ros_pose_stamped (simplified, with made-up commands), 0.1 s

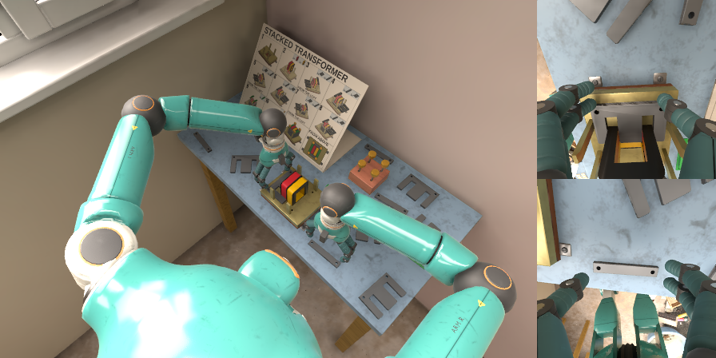R 360 -52 55, -1 -1 -100, -10 -100 1, 90, tips 0 -54 145, 12 53 147, -12 53 147. L 489 183 48, 0 1 -100, 92 -40 -1, 74, tips 0 46 145, 12 -46 147, -12 -45 147. Base. Camera 11 -130 916, 44 31 -84, 51 -86 -6
right_pose: {position: {x: 0.3599, y: -0.0521, z: 0.0554}, orientation: {x: 0.999, y: -0.048, z: -0.005, w: 0.006}}
right_gripper: {position: 0.0900}
right_thumb: {thumb_x: 0.0000, thumb_y: -0.0541, thumb_z: 0.1454}
right_index: {index_x: 0.0115, index_y: 0.0528, index_z: 0.1469}
right_middle: {middle_x: -0.0115, middle_y: 0.0531, middle_z: 0.1465}
left_pose: {position: {x: 0.4891, y: 0.1826, z: 0.0480}, orientation: {x: -0.836, y: -0.548, z: 0.000, w: 0.004}}
left_gripper: {position: 0.0740}
left_thumb: {thumb_x: 0.0000, thumb_y: 0.0459, thumb_z: 0.1454}
left_index: {index_x: 0.0115, index_y: -0.0456, index_z: 0.1468}
left_middle: {middle_x: -0.0115, middle_y: -0.0447, middle_z: 0.1468}
base: {forward: 0.0000, left: 0.0000, turn_left: 0.000}

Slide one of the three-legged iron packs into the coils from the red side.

right_pose: {position: {x: 0.3601, y: -0.0521, z: 0.0554}, orientation: {x: 0.999, y: -0.048, z: -0.005, w: 0.006}}
right_gripper: {position: 0.0905}
right_index: {index_x: 0.0115, index_y: 0.0532, index_z: 0.1469}
right_middle: {middle_x: -0.0115, middle_y: 0.0535, middle_z: 0.1465}
left_pose: {position: {x: 0.4862, y: 0.1724, z: 0.0480}, orientation: {x: -0.836, y: -0.548, z: 0.000, w: 0.004}}
left_gripper: {position: 0.0792}
left_thumb: {thumb_x: 0.0000, thumb_y: 0.0484, thumb_z: 0.1454}
left_index: {index_x: 0.0115, index_y: -0.0470, index_z: 0.1467}
left_middle: {middle_x: -0.0115, middle_y: -0.0479, middle_z: 0.1467}
base: {forward: 0.0001, left: 0.0001, turn_left: 0.000}
